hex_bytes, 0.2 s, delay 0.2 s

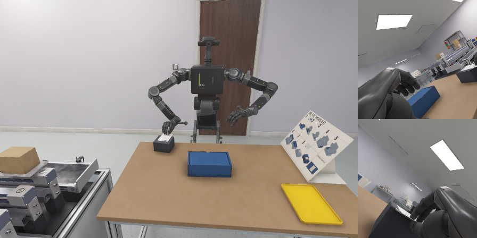R -96 649 1314, -25 52 -82, -15 -85 -50, 0, tips 15 40 124, 21 55 126, 4 56 126, -13 53 122, -28 52 109. L 356 568 1312, -66 66 -37, 49 75 44, 59, tips 15 -10 125, 21 -83 125, 4 -83 125, -13 -84 122, -27 -86 109. Base. Camera 727, -1 37 93, 100 3 0

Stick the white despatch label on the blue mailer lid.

7F78256D2800800800FFF8008008008008008008008008008008008008008008007E27F57CB5D57406D4A928017AD80080084780180083C800800854801800818801800800800
